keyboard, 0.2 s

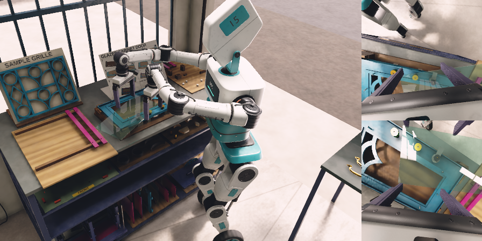R -271 1004 1463, 3 100 -1, -48 0 -88, 127. L -106 1009 1372, -2 100 2, -48 1 -88, 127. Base. Camera 1123, 3 61 79, 100 -4 0

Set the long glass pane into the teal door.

R> x1 L> x1 B 0 0 -6.7
